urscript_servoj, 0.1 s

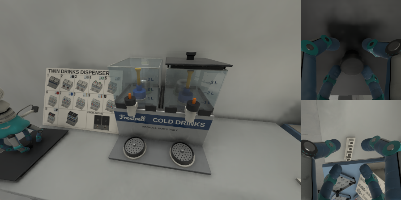R joints 71 50 -64 133 70 -101 112, 368 -171 1017, 28 -8 -96, 91 -31 29, 42, tips 0 -28 123, 28 0 123, 0 28 123, -28 0 123. L joints 44 101 -121 106 -104 12 1, 129 598 772, 1 0 -100, 94 -34 1, 46, tips 0 29 123, 29 0 123, 0 -30 123, -29 0 123. Torso joints 503. Base. Head 30 30. Camera 154 46 1121, 75 44 -50, 51 -86 0
servoj([1.2336, 0.8745, -1.1152, 2.3175, 1.2169, -1.7600, 1.9475]) # right
rq_move(169) # right
set_thumb([0.000, -0.028, 0.123]) # right
set_index([0.028, 0.000, 0.123]) # right
set_middle([0.000, 0.028, 0.123]) # right
set_ring([-0.028, 0.000, 0.123]) # right
servoj([0.7755, 1.7699, -2.1046, 1.8501, -1.8082, 0.2013, 0.0132]) # left
rq_move(163) # left
set_thumb([0.000, 0.029, 0.123]) # left
set_index([0.029, 0.000, 0.123]) # left
set_middle([0.000, -0.030, 0.123]) # left
set_ring([-0.029, 0.000, 0.123]) # left
set_torso([0.503])
set_base([0.000, 0.000, 0.0000])
set_head([0.5309, 0.5246])

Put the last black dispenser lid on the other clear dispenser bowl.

set_index([0.027, 0.000, 0.123]) # right
servoj([0.7769, 1.7712, -2.1051, 1.8510, -1.8107, 0.2015, 0.0146]) # left
rq_move(174) # left
set_thumb([0.000, 0.025, 0.123]) # left
set_index([0.025, 0.000, 0.123]) # left
set_middle([0.000, -0.026, 0.123]) # left
set_ring([-0.025, 0.000, 0.123]) # left
set_base([0.000, 0.000, 0.0006])
